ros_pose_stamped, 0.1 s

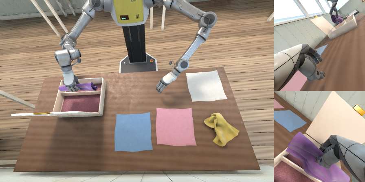R 690 -376 188, -1 0 -100, 100 3 -1, 0, tips 17 42 133, 24 57 135, 7 57 135, -11 64 131. L 670 210 67, 27 -33 -91, -58 69 -42, 37, tips 14 -24 134, 25 -77 135, 7 -77 135, -11 -78 132. Base. Camera 1143 103 999, -44 -7 -89, 1 100 -9
right_pose: {position: {x: 0.6901, y: -0.3765, z: 0.1878}, orientation: {x: -0.695, y: -0.719, z: 0.001, w: 0.004}}
right_gripper: {position: 0.0000}
right_thumb: {thumb_x: 0.0173, thumb_y: 0.0425, thumb_z: 0.1329}
right_index: {index_x: 0.0242, index_y: 0.0574, index_z: 0.1352}
right_middle: {middle_x: 0.0067, middle_y: 0.0572, middle_z: 0.1346}
right_ring: {ring_x: -0.0111, ring_y: 0.0638, ring_z: 0.1306}
left_pose: {position: {x: 0.6700, y: 0.2102, z: 0.0673}, orientation: {x: -0.334, y: 0.917, z: -0.204, w: 0.073}}
left_gripper: {position: 0.0369}
left_thumb: {thumb_x: 0.0142, thumb_y: -0.0242, thumb_z: 0.1344}
left_index: {index_x: 0.0249, index_y: -0.0772, index_z: 0.1352}
left_middle: {middle_x: 0.0066, middle_y: -0.0775, middle_z: 0.1354}
left_ring: {ring_x: -0.0114, ring_y: -0.0779, ring_z: 0.1317}
base: {forward: 0.0000, left: 0.0000, turn_left: 0.000}

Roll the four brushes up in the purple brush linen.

right_pose: {position: {x: 0.6933, y: -0.3959, z: 0.1840}, orientation: {x: -0.696, y: -0.718, z: 0.001, w: 0.002}}
right_thumb: {thumb_x: 0.0183, thumb_y: 0.0601, thumb_z: 0.1259}
right_index: {index_x: 0.0223, index_y: 0.0459, index_z: 0.1304}
right_middle: {middle_x: 0.0063, middle_y: 0.0524, middle_z: 0.1320}
right_ring: {ring_x: -0.0110, ring_y: 0.0623, ring_z: 0.1300}
left_thumb: {thumb_x: 0.0142, thumb_y: -0.0247, thumb_z: 0.1345}
left_middle: {middle_x: 0.0066, middle_y: -0.0767, middle_z: 0.1354}
left_ring: {ring_x: -0.0114, ring_y: -0.0774, ring_z: 0.1317}
